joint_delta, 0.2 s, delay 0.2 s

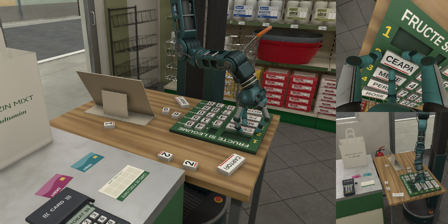R joints -74 8 91 19 -63 149, 161 402 36, 0 1 -100, 20 -98 -1, 54, tips 0 -36 153, 30 18 153, -31 18 152. Torso joints 811. Base. Camera 1018 752 500, -69 -59 -42, -65 76 0

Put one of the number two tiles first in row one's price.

R548506526525450461501t500500499i501500500m499500500 B500500500
